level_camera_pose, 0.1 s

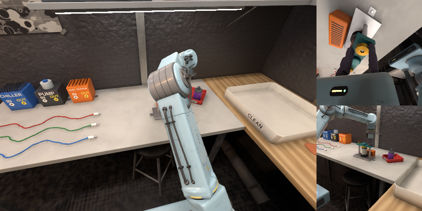R 134 442 639, -1 100 0, 81 1 -59, 36. Base. Head -12 40. Camera 1426, 0 64 77, 100 0 0
R534610410499600500581501441036 B500500500 E500500

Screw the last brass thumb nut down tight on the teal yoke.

R534610410499600500584501446039
